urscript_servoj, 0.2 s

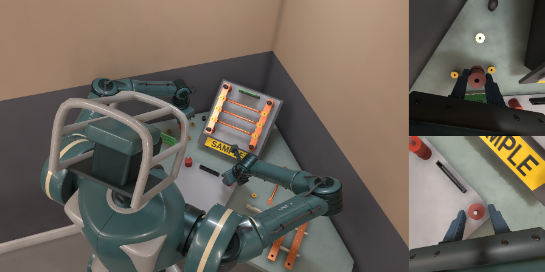R joints 91 38 -123 109 -108 38 19, 440 -100 49, 19 33 -92, 86 -51 0, 45. L joints 88 26 -112 65 99 -68 20, 575 194 72, 1 0 -100, -30 -95 0, 31. Torso joints 486. Base. Camera -228 -315 1178, 56 28 -78, 47 -88 2
servoj([1.5960, 0.6715, -2.1418, 1.8949, -1.8856, 0.6597, 0.3254]) # right
rq_move(151) # right
servoj([1.5442, 0.4538, -1.9568, 1.1260, 1.7202, -1.1940, 0.3408]) # left
rq_move(183) # left
set_torso([0.486])
set_base([0.000, 0.000, 0.0000])

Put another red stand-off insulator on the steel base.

servoj([1.6531, 0.7602, -2.1393, 1.9966, -1.9077, 0.7484, 0.4356]) # right
rq_move(155) # right
servoj([1.6054, 0.4890, -1.9519, 1.3529, 1.6776, -1.2139, 0.4088]) # left
rq_move(254) # left
